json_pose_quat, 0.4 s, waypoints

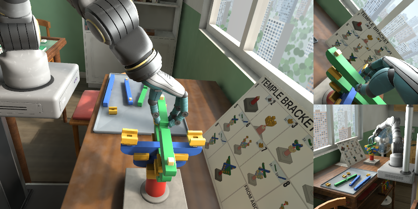R 466 -315 238, -1 -1 -100, 100 0 -1, 13, tips 14 25 105, 21 50 106, 5 51 105. Base. Camera 398 -684 493, 11 85 -51, 99 -7 10
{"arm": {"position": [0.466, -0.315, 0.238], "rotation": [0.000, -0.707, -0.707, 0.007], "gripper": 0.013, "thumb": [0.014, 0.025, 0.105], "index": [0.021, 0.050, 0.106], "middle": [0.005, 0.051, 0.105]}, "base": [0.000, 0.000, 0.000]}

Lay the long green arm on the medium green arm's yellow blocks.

{"arm": {"position": [0.467, -0.315, 0.233], "rotation": [0.003, -0.698, -0.716, 0.006], "gripper": 0.000, "thumb": [0.016, 0.043, 0.099], "index": [0.019, 0.040, 0.102], "middle": [0.005, 0.046, 0.103]}}
